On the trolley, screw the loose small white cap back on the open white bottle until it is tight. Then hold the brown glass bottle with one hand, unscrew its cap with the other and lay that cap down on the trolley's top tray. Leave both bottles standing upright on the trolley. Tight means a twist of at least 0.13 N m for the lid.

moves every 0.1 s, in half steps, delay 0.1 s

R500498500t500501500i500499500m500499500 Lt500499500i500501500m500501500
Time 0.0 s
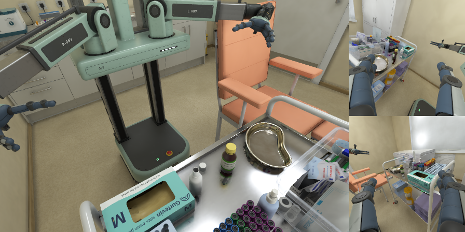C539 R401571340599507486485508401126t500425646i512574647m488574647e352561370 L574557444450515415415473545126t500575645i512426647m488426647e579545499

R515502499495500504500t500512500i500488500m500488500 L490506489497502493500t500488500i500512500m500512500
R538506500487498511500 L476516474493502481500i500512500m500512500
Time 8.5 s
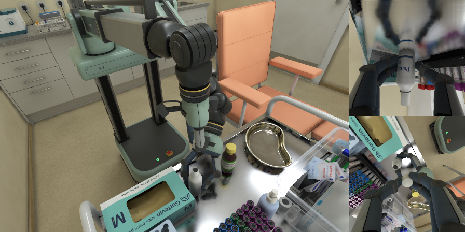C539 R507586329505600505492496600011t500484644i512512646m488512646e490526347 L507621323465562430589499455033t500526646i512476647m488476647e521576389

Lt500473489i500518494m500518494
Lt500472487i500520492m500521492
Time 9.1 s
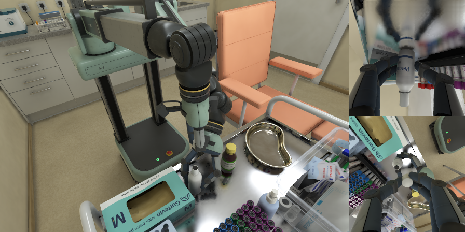C539 R507586329505600505492496600011t500484644i512512646m488512646e490526347 L507620323464561430589500455029t500522645i512477646m488476646e521575389

R476498525 L488458539
R470504530 L481468562
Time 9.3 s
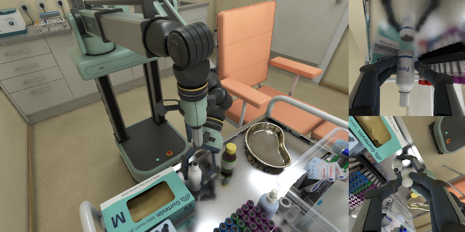C539 R506585331505600505492496600011t500484644i512512646m488512646e489526348 L507616324464561429589500455029t500522645i512477646m488476646e521573390

R476512525 L479484570
R486516516 L482494560
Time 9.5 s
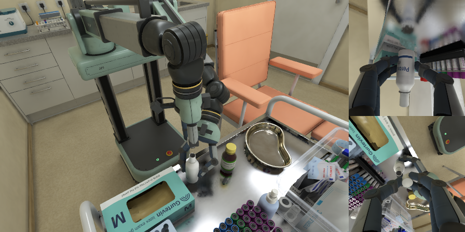C539 R503586333505600504492496600011t500484644i512512646m488512646e487526351 L505613330464561429589500455029t500522645i512477646m488476646e519570394

R495514507503498501500 L489498537
hold
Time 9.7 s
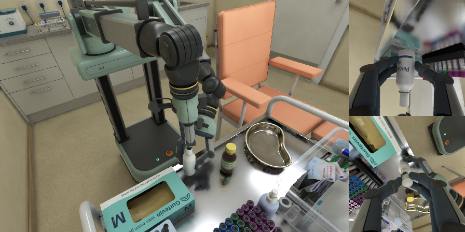C539 R503587334505600504492496600011t500484644i512512646m488512646e485528352 L504613334464561429589500455029t500522645i512477646m488476646e517569400

hold
R500498500500500500500
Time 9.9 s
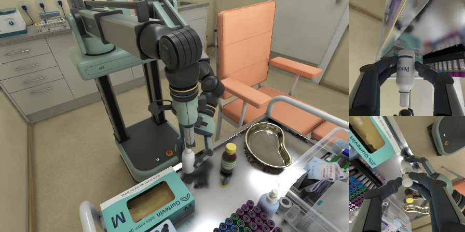C539 R502588335504600506491495599011t500484644i512512646m488512646e485529352 L503613336464561429589500455029t500522645i512477646m488476646e517569402

hold
R501498502
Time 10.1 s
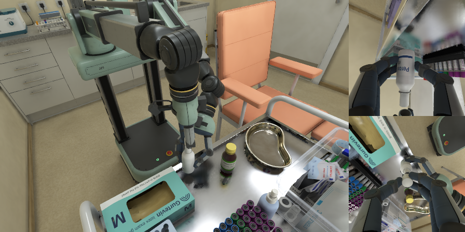C539 R502588335504600506491495599011t500484644i512512646m488512646e485529352 L503613336464561429589500455029t500522645i512477646m488476646e517569402

R500502504495500503500
R497504508489500505500
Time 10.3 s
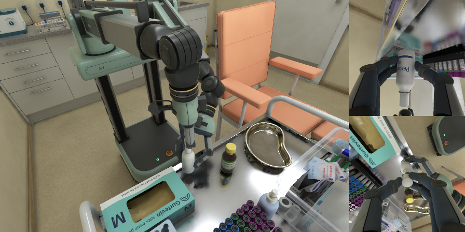C539 R502588335504600505491495600011t500484644i512512646m488512646e485529352 L503613336464561429589500455029t500522645i512477646m488476646e517569402

R497508508489500505500
R498508505
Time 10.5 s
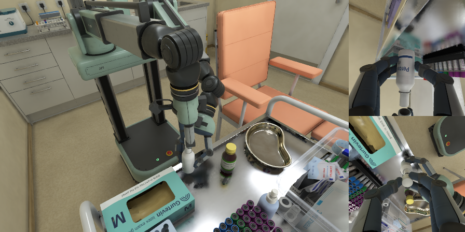C539 R502589335503600502492498600011t500484644i512512646m488512646e486529354 L503613336464561429589500455029t500522645i512477646m488476646e517569402

R499508503
R500506500
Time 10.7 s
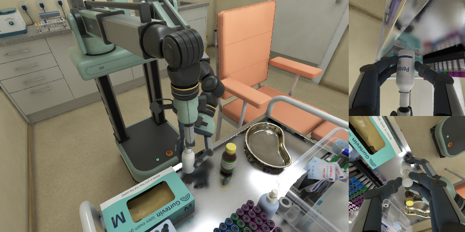C539 R502590336502600500492500600011t500484644i512512646m488512646e486530356 L503613336464561429589500455029t500522645i512477646m488476646e517569402

R500508500
R500510500
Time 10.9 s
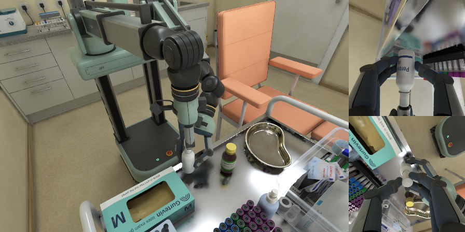C539 R502591336502600500492500600011t500484644i512512646m488512646e486530356 L503613336464561429589500455029t500522645i512477646m488476646e517569402

R500512500
R500512500
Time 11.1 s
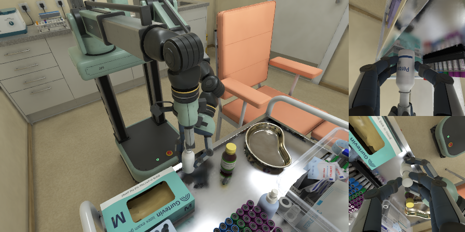C539 R502592335502600500492500600011t500484644i512512646m488512646e486531356 L503613336464561429589500455029t500522645i512477646m488476646e517569402

R500512500
R498512501
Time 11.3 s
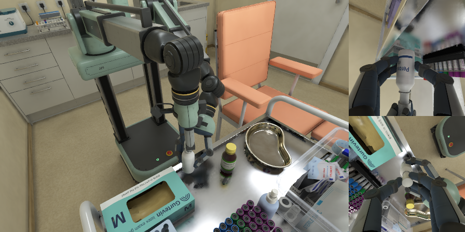C539 R502593335502600500492500600011t500484644i512512646m488512646e486532356 L503613336464561429589500455029t500522645i512477646m488476646e517569402

R498512501
R498512501
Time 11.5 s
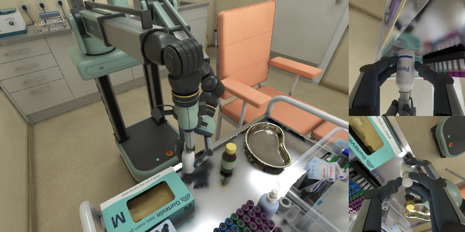C539 R502594335502600500492500600011t500484644i512512646m488512646e486533356 L503613336464561429589500455029t500522645i512477646m488476646e517569402

R500508500
hold
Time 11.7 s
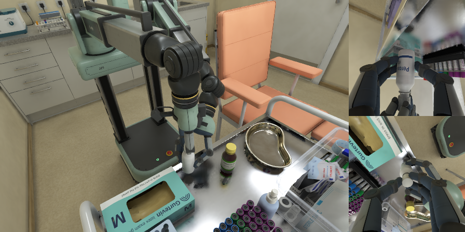C539 R502595335502600500492500600011t500484644i512512646m488512646e486534356 L503613336464561429589500455029t500522645i512477646m488476646e517569402

R500502500
R500498500 L500498500
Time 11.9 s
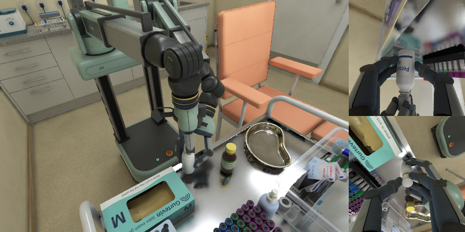C539 R502595335502600500492500600011t500484644i512512646m488512646e486534356 L503614336464561429589500455029t500522645i512477646m488476646e517569402

hold
hold
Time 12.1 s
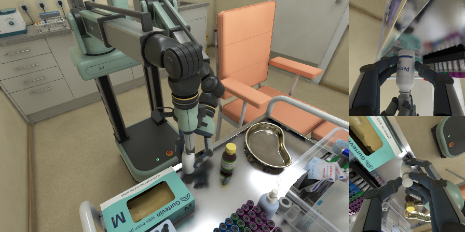C539 R502595335502600500492500600011t500484644i512512646m488512646e486534356 L503614336464561429589500455029t500522645i512477646m488476646e517570402

hold
hold
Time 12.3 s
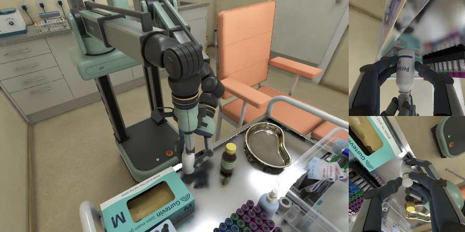C539 R502595335502600500492500600011t500484644i512512646m488512646e486534355 L503614336464561429589500455029t500522645i512477646m488476646e517570402

hold
R501498502500506500500
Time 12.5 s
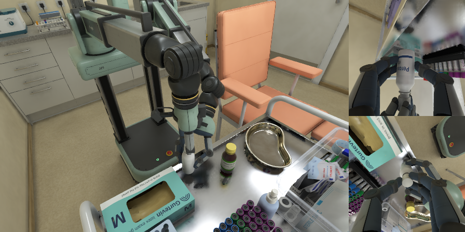C539 R502595335502600500492500600011t500484644i512512646m488512646e486534355 L503614336464561429589500455029t500522645i512477646m488476646e517570402

R501498502499530498500
R498500501499560498500
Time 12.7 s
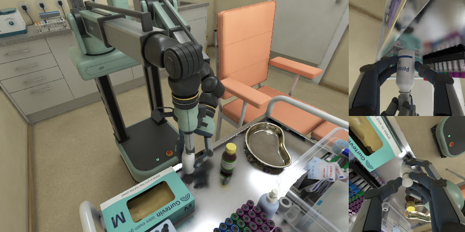C539 R502595335502600500493500600011t500484644i512512646m488512646e486534356 L503614336464561429589500455029t500522645i512477646m488476646e517570402

R498500501498594496500
R498500501498616496500
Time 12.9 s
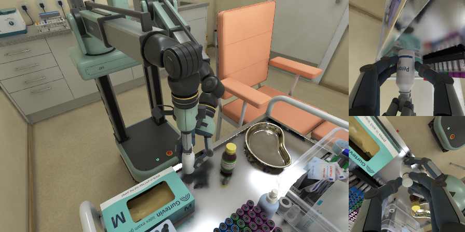C539 R502595335503600499513500599011t500484644i512512646m488512646e486534356 L503614336464561429589500455029t500522645i512477646m488476646e517570402

R498500501497628495500
R499500503497632495500
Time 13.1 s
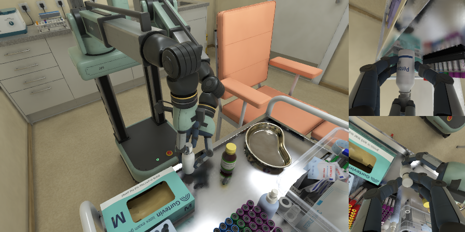C539 R502595335503600498546501589011t500484644i512512646m488512646e485535357 L503614336464561429589500455029t500522645i512477646m488476646e517570402

R498500501499634494500
R501500502499634494500
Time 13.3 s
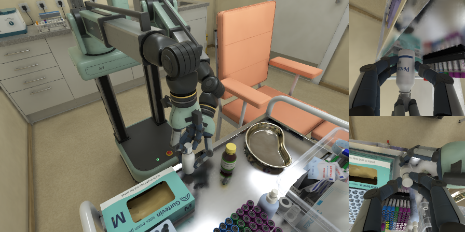C539 R502595335504600495577500564011t500484644i512512646m488512646e485535358 L503614336464561429589500455029t500522645i512477646m488476646e517570402

R500500500499634494500
R501500502498632496500
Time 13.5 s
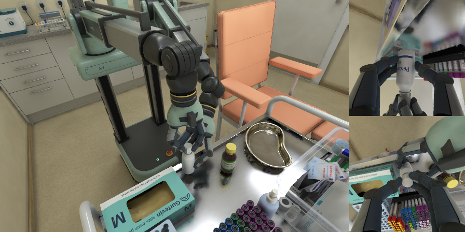C539 R502596335503600494595499530011t500484644i512512646m488512646e485535359 L503614336464561429589500455029t500522645i512477646m488476646e517570402

R501498502498634496500
R501498502498634496500
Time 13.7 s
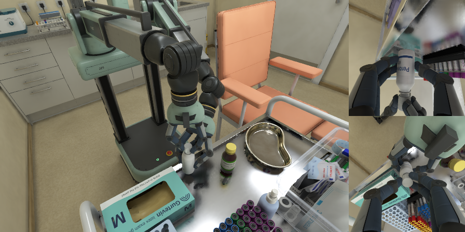C539 R502596335502600492600498491011t500484644i512512646m488512646e485535360 L503614336464561429589500455029t500522645i512477646m488476646e517570402

R501498502497634495500
R498498501497634495500
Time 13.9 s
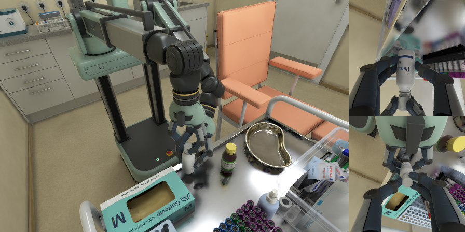C539 R502596335500600492588496453011t500484644i512512646m488512646e487535360 L503614336464561429589500455029t500522645i512477646m488476646e517570402

R499498503497634495500
R501496502497634495500
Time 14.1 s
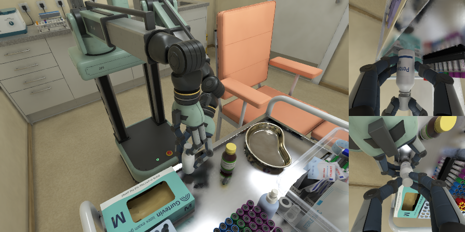C539 R502596335498600491563494423011t500484644i512512646m488512646e487535361 L503614336464561429589500455029t500522645i512477646m488476646e517570402

R501496502497634495500
R500496500497634495500
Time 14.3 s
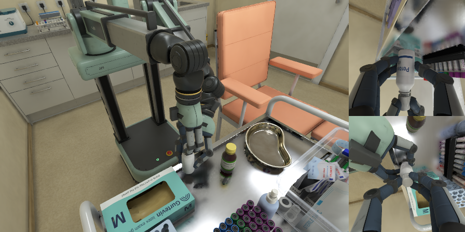C539 R502596336496600492529493404011t500484644i512512646m488512646e489535361 L503614336464561429589500455029t500522645i512477646m488476646e517570402

R500496500499634494500 L501498502
R500496500499634494500
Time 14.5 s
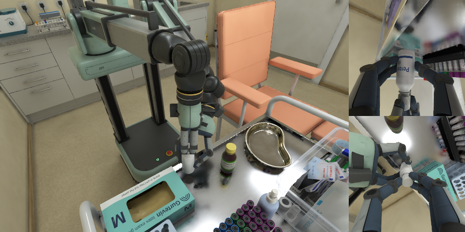C539 R502595335495600493489492401011t500484644i512512646m488512646e489535360 L503613336464561429589500455029t500522645i512477646m488476646e517569402

R500496500498624496500
R500496500499598498500
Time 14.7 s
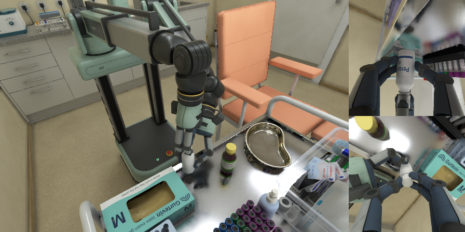C539 R502595336494600495452493413011t500484644i512512646m488512646e490535359 L503613336464561429589500455029t500522645i512477646m488476646e517569402

R500494500499570498500
R498494501499552498500
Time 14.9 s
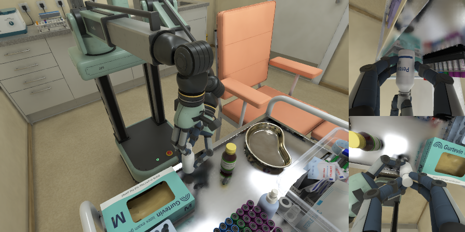C539 R502595336493600496429493430011t500484644i512512646m488512646e491535358 L503613336464561429589500455029t500522645i512477646m488476646e517569402

R498496501499546498500
R498496501499544498500 Lt500474489m500524491
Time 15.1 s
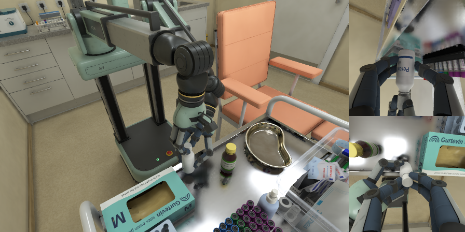C539 R502595335493600497420493441011t500484644i512512646m488512646e491535357 L503613336464561429589500455029t500522645i512477646m488476646e517569402

R500496500499542498500
R500496500499538498500
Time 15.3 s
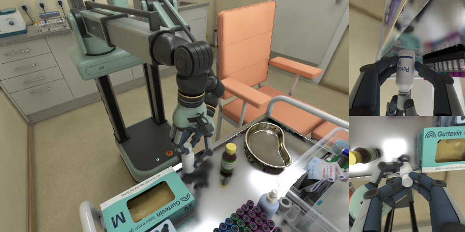C539 R502595335494600498412493452011t500484644i512512646m488512646e491535357 L503613336464561429589500455029t500522645i512477646m488476646e517569402

R500498500500500500500 L500498500
hold
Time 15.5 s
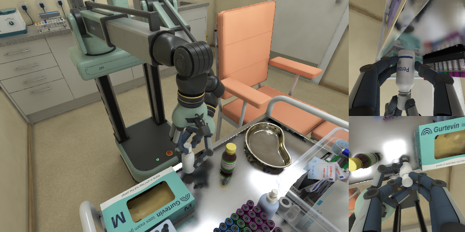C539 R502595335494600498408494462011t500484644i512512646m488512646e490535357 L503613336464561429589500454029t500522645i512477646m488476646e517569402

Rt500525488i500480490
hold
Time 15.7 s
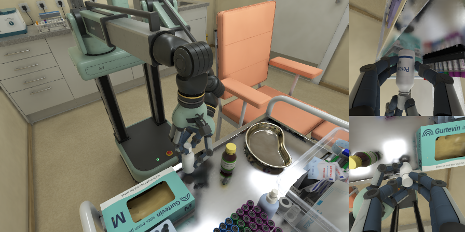C539 R502595335494600498411494456011t500484644i512512646m488512646e490535357 L503613336464561429589500455029t500522645i512477646m488476646e517569402

hold
hold
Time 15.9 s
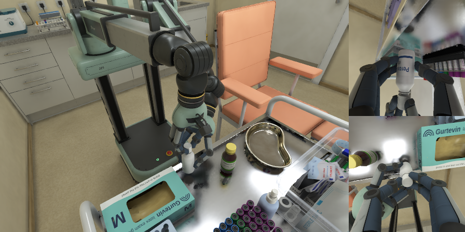C539 R502595335494600498411493455011t500484644i512512646m488512646e491535357 L503613336464561429589500455029t500522645i512477646m488476646e517569402

R499496503500516500500
R499496503499542498500
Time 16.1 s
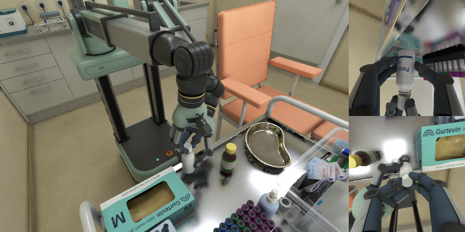C539 R502595335494600498411493455011t500484644i512512646m488512646e491535357 L503613336464561429589500455029t500522645i512477646m488476646e517569402

R500496500499568498500
R500498500498582496500
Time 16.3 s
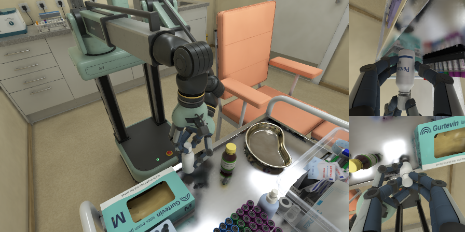C539 R502595336494600498406494467011t500484644i512512646m488512646e490535357 L503613336464561429589500455029t500522645i512477646m488476646e517569402

R500496500498588496500
R498498501498588496500
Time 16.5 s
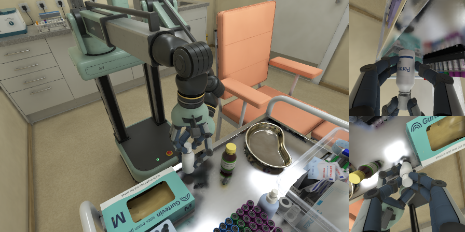C539 R502595335495600499400495492011t500484645i512511646m488512646e490535356 L503613336464561429589500454028t500522645i512478646m488476646e517569402

R498496501499576498500
R500498500499558498500
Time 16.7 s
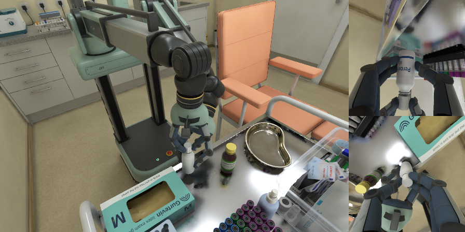C539 R502595335496600500402496517011t500484645i512511646m488512646e490535356 L503613336464561430589500454028t500522645i512479646m488476646e517569402

R501498502500486500500 L500498500500500500500
hold
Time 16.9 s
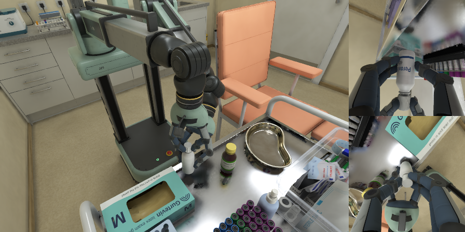C539 R502595335496600500405496532011t500484645i512510645m488513646e489535355 L503613336464561430589500454028t500522645i512479646m488477646e517569402

Ri500483492m500477489
hold
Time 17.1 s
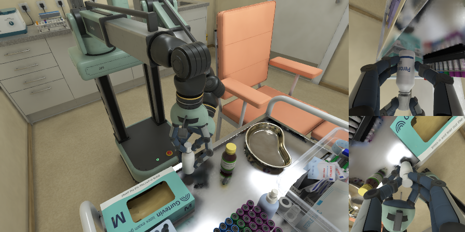C539 R502595335496600500402496518011t500484645i512510645m488513646e489535356 L503613336463561430589500454028t500522645i512479646m488477646e517569402

hold
R500498500500496500500t500517493i500488495m500485494
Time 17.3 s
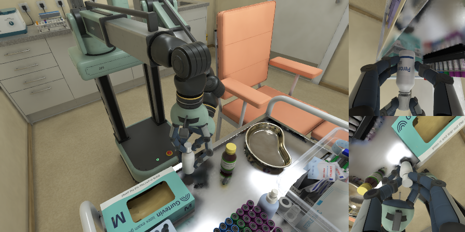C539 R502595335496600500401496516011t500484645i512510645m488513646e490535356 L503613336464561429589500454028t500522645i512479646m488477646e517569402

R500498500500492500500t500504499i500497499m500496499
Rt500498500i500501500m500501500
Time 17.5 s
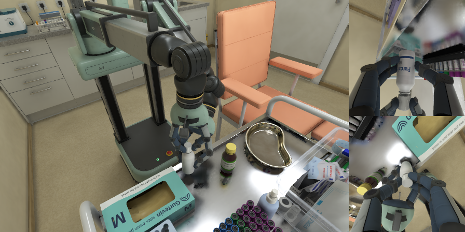C539 R502595335496600500401496515011t500483645i512511646m488513646e490535356 L503613336464561429589500454028t500522645i512479646m488477646e517569402

R499494503t500497500i500503500m500504500
R501476502t500494500i500509500m500509500
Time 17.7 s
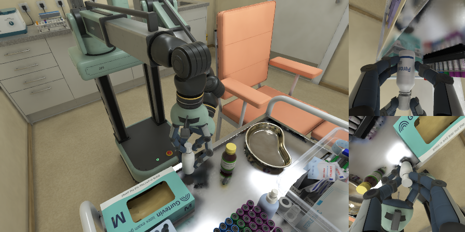C539 R502595335496600500401496513015t500481645i512512646m488514647e490535356 L503613336464561429589500454028t500522645i512479646m488477646e517569402

R509454505500502500500t500487500i500517500m500516500
R538440510499514498500t500488500i500518500m500512500
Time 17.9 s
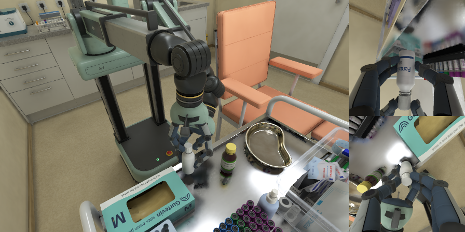C539 R502594335496600500401496513022t500478645i512516646m488519647e489534356 L503613336464561430589500454028t500522645i512479646m488477646e517569402

R569442518500530496500t500494500i500510500m500507500 L500498500500498500500
R593464522499538494500i500503500 L503496496502490499500
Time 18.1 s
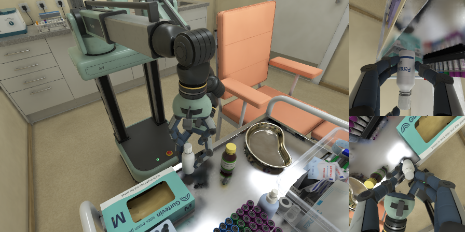C539 R505588336496600500402497517041t500470645i512528646m488528647e491530356 L503613336464561430589500454028t500522645i512479646m488477646e517569402

R596492520499540494500t500502500 L505498491503480501500
R574516515500528496500 L503502488504468500500
